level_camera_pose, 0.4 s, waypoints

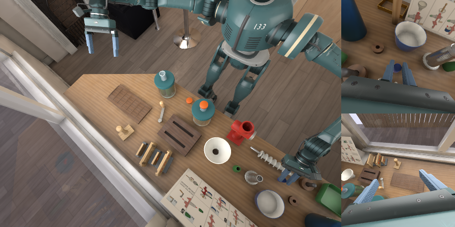R -353 482 469, -18 71 -68, -97 1 26, 110. L 410 833 -43, -33 72 -62, -88 0 47, 22. Base. Camera 885, -13 93 34, 99 14 0
R412620367482571432403501526110 L602708239467572438412500547022 B500500500

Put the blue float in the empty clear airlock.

L594674248461572442417500556018
